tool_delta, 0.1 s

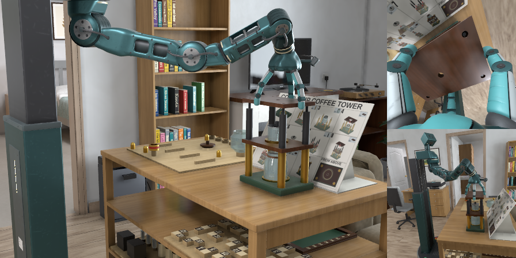R 275 175 1457, 0 100 1, -47 0 -88, 142, tips 0 -82 153, 64 37 155, -71 41 153. Base. Camera 1273, 0 18 98, 100 1 0

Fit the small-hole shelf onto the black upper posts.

R499501512500500500485t499519504i488487503m517479505
